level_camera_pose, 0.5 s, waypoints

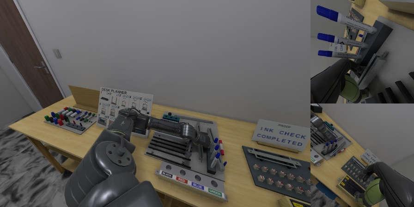R 500 249 15, 0 100 0, 22 0 98, 36, tips 15 21 124, 24 72 125, 6 73 125, -10 40 66, -22 39 60. L 276 588 444, 12 85 51, -97 -1 24, 32, tips 15 -23 124, 23 -69 125, 6 -71 125, -10 -40 66, -21 -39 60. Base. Head 58 33. Camera 617, 0 54 84, 100 0 0
R625562254500600500522500598036t500500500i500500500m500500500r500500500l500500500 L569647361512585551403499524032t500500500i500500500m500500500r500500500l500500500 B500500500 E500500

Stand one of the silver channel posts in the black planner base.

L570647361512585551403499525022t500493500i501501500m500507500r500500501
